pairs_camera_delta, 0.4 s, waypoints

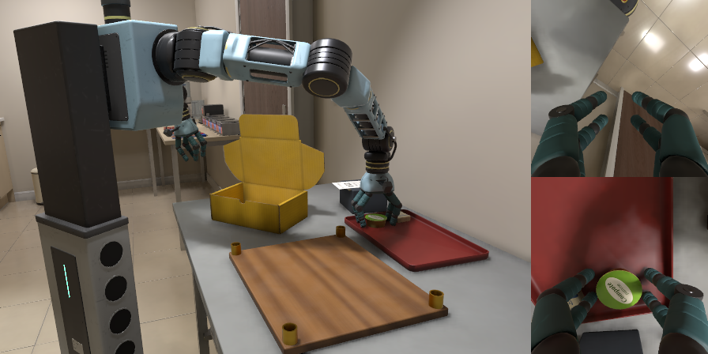R 299 115 1087, 4 97 24, -100 5 -6, 64, tips 19 -40 131, 19 40 131, -19 40 131, -19 -40 131. L -254 -76 1427, 24 91 33, -79 -1 61, 32, tips 19 24 131, 19 -24 131, -19 -24 131, -19 24 131. Base. Camera 401, -4 -97 -24

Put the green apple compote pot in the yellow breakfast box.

R: position x=+0 y=+0 z=+0 grip=-12 thumb thumb_x=+0 thumb_y=+7 thumb_z=+0 index index_x=+0 index_y=-7 index_z=+0 middle middle_x=+0 middle_y=-7 middle_z=+0 ring ring_x=+0 ring_y=+7 ring_z=+0 | L: position x=+0 y=+0 z=+0 grip=+1 thumb thumb_x=+0 thumb_y=+0 thumb_z=+0 index index_x=+0 index_y=+0 index_z=+0 middle middle_x=+0 middle_y=+0 middle_z=+0 ring ring_x=+0 ring_y=+0 ring_z=+0 | base forward=+0 left=+0 turn_left=+0.0
